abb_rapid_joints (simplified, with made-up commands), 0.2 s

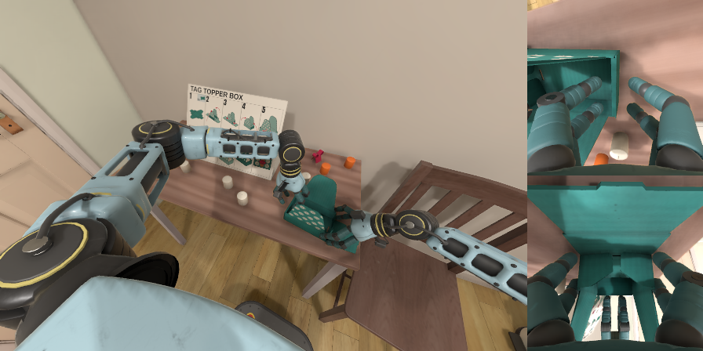R joints 74 46 -99 101 -74 38 42, 458 -41 30, 4 67 -74, -100 6 0, 86, tips 19 -51 131, 19 51 131, -19 53 131, -19 -51 131. L joints 80 40 -91 100 86 -77 -36, 470 110 62, -1 -14 -99, 9 99 -14, 30, tips 18 23 131, 19 -23 131, -19 -23 131, -19 23 131. Torso joints 669. Base. Head 27 48. Camera 124 35 568, 59 31 -74, 46 -89 0
T_ROB_R: MoveAbsJ [74.2,46.4,-99.4,100.7,-73.5,38.0,41.8], v10, fine, tool0;
T_ROB_R: g_MoveTo 86.1;
T_ROB_R: Set_thumb [18.7,-51.1,131.0];
T_ROB_R: Set_index [18.6,51.2,130.8];
T_ROB_R: Set_middle [-18.6,53.2,130.9];
T_ROB_R: Set_ring [-18.6,-51.2,131.5];
T_ROB_L: MoveAbsJ [80.0,39.7,-91.0,99.5,85.5,-77.5,-35.6], v10, fine, tool0;
T_ROB_L: g_MoveTo 29.7;
T_ROB_L: Set_thumb [18.4,22.7,131.3];
T_ROB_L: Set_index [18.6,-23.2,131.0];
T_ROB_L: Set_middle [-18.6,-23.2,131.3];
T_ROB_L: Set_ring [-18.6,23.1,130.8];
Set_torso [669.4];
Set_base [0.0,0.0,0.0];
Set_head [27.5,48.0];

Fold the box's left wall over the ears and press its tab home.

T_ROB_R: g_MoveTo 85.6;
T_ROB_R: Set_thumb [18.7,-51.0,131.0];
T_ROB_R: Set_index [18.6,50.8,130.8];
T_ROB_R: Set_middle [-18.6,45.2,131.9];
T_ROB_R: Set_ring [-18.6,-44.8,132.3];
T_ROB_L: MoveAbsJ [78.1,36.4,-93.3,97.1,81.8,-76.8,-33.8], v150, fine, tool0;
T_ROB_L: g_MoveTo 30.1;
T_ROB_L: Set_thumb [18.4,22.7,131.2];
T_ROB_L: Set_index [18.6,-23.2,130.7];
T_ROB_L: Set_middle [-18.6,-23.6,131.3];
T_ROB_L: Set_ring [-18.6,23.6,130.7];
